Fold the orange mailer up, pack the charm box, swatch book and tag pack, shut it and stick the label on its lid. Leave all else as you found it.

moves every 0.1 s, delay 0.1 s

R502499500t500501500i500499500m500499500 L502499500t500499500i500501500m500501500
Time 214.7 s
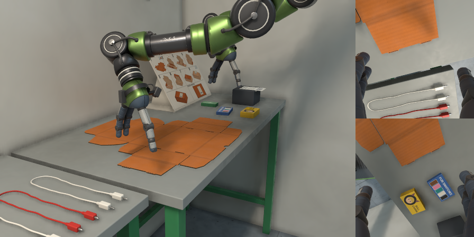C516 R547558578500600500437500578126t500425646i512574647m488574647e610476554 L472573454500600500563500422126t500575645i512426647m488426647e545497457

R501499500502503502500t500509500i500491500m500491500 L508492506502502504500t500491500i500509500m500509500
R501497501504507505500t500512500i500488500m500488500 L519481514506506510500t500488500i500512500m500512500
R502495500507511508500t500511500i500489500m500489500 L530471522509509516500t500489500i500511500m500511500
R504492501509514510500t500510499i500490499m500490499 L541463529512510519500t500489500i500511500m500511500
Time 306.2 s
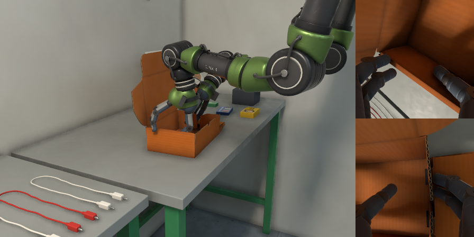C516 R512585540455589506536512592053t500464646i512534646m488535647e621528518 L491580490455589506588546490060t500537645i512456646m488465647e563526431

hold
Rm500501500 Li500544491
hold
R499498501499500500500t500494499i500506500m500507500
R501489503496498499500t500486500i500515501m500517500
R504480506492497499500t500481500i500519500m500525499
R508472511488495499500m500524498
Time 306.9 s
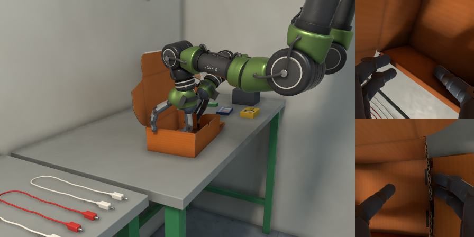C516 R512583540455589504536514592064t500459646i512539647m488541647e621528518 L490580490455589506588546490060t500537645i512456645m488465647e563526431

R512469515485494499500m500518497 Li500544492
R514467519482494499500m500510498
R517467522481494499500m500502500
R520468525479493499500m500492501
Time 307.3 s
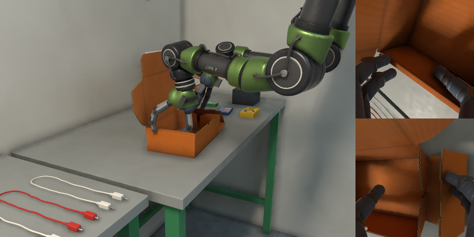C516 R516573544456589487530528591097t500445646i512553646m488565645e619527522 L490580490455589506588546490060t500537645i512456645m488465647e563526431

R521473529478493500500m500489502
R523486535477493499500
R522497535479495499500m500495501
R515502525485497499500
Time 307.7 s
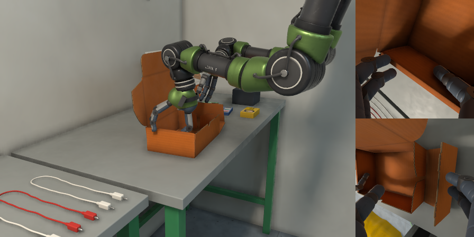C516 R523564553458583462523550583093t500445646i512554646m488557646e614525530 L490580490455589506588546490060t500537645i512456645m488465647e563526431

R507502513
hold
hold
Li500543492
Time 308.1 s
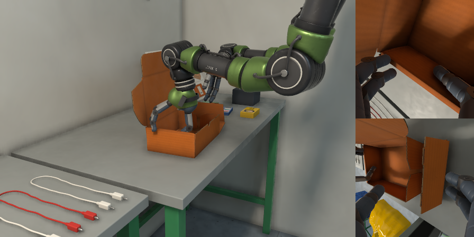C516 R528564559459577451521560577092t500445646i512554646m488555647e612523537 L490580490455589506588546490060t500537645i512456645m488465647e563526431

hold
R496516498500500499500
R494536496500500498500 Li500543493
R492553494
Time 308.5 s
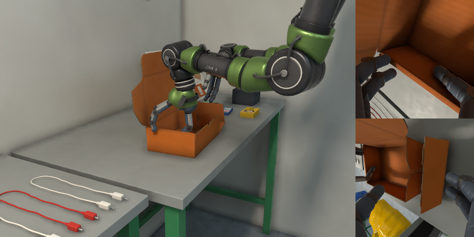C516 R528565559460577451522560577092t500445646i512554646m488555647e611523537 L490580490455589506588546490060t500537645i512456645m488465647e563526431

R492561493500500497500
R490549488
R487529482
R486506480500500500500
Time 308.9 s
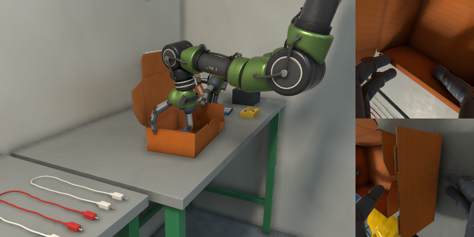C516 R525583556462578450523560576092t500445646i512554646m488555647e607520540 L491580490455589506588546490060t500537645i512456645m488465647e563526431

R488489481501500501500
R488479481501500502500
R487475480501500503500
R485476477501500504500
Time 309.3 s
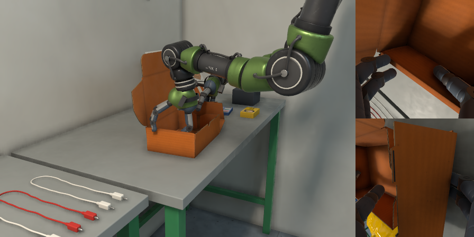C516 R521582550461578451523560577093t500445646i512554646m488555647e607522536 L491580490455589506588546490060t500537645i512456645m488465647e563526431

R483480476502500504500
R483486475502500504500
R483492475501500504500i500498501
R487497481
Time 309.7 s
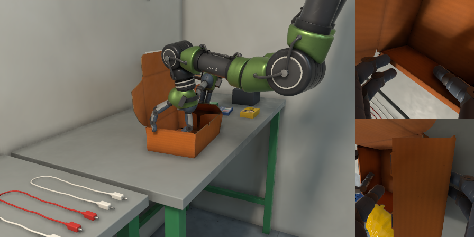C516 R517574542458577453520559578093t500445646i512556646m488555647e610524531 L491580490455589506588546490060t500537645i512456645m488465647e563526431

Ri500497501
Rm500499500
R497501498500500500500i500497500
Ri500497500m500498500
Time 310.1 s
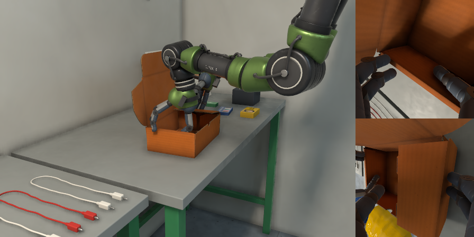C516 R514573538456576453519559578093t500445646i512555647m488555646e610524529 L491580490455589506588546490060t500537645i512456645m488465647e563526431

Ri500497500
Ri500497500
hold
R498501500t500505499i500499500
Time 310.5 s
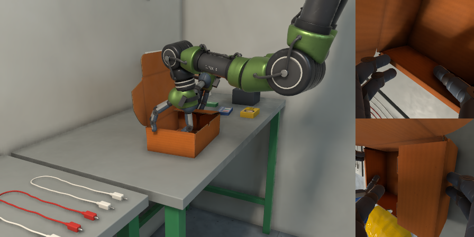C516 R514573538456577453519559578093t500445646i512555647m488555646e610524529 L491580490455589506588546490060t500537645i512456645m488465647e563526431

R498501501499499501500t500511499m500499500
R498502503498499501500t500511500i500500501
R498503504498499501500t500513500i500500501
R498503504498499501500t500501500i500498500m500498500
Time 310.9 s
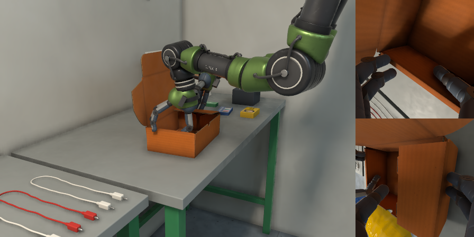C516 R514573538456576452518560578084t500453645i512555646m488554646e610524530 L491580490455589506588546490060t500537645i512456645m488465647e563526431

R498503504t500503500i500494500m500494501
R498504504
R497505504500500499500t500505500i500493500m500493501
R497505503502501499500t500505500i500494500m500494500
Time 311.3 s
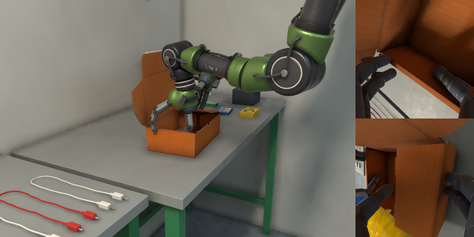C516 R514574539455575451517561577077t500458645i512552647m488551647e609523531 L491580490455589506588546490060t500537645i512456645m488465647e563526431

R497506502504501498500t500505500i500494500m500494500
R497507501507502497500t500505500i500494500m500494500
R497508500509503495500t500505499i500494500m500494500
R497510499512503494500t500505499i500494500m500494500
